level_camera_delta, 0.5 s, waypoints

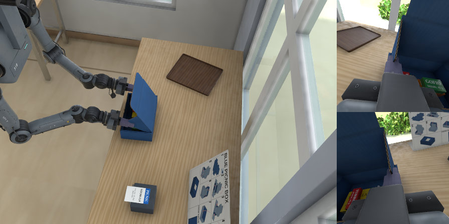R -131 1405 895, 97 22 -11, -12 2 -99, 2. L -109 1406 1130, 97 22 -7, -7 -1 -100, 2. Base. Camera 2324, 4 82 57, 100 -4 0

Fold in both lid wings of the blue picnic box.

R489523501498500477498 L489523501498500477511
